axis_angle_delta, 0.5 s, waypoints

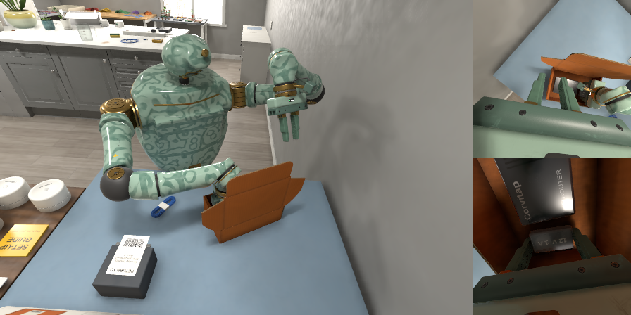R 486 -9 26, -1 0 -100, 100 -6 -1, 70. L 513 197 323, 48 -2 -88, -6 -100 -1, 26. Base. Camera 922 -243 690, -66 41 -63, 49 87 5

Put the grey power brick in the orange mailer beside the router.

right position: 0.0 -0.1 -0.8; rotation: -0.08 -1.00 0.00 0.5; gripper: 8.1
left position: 0.0 0.0 0.0
base: 0.0 0.0 0.0
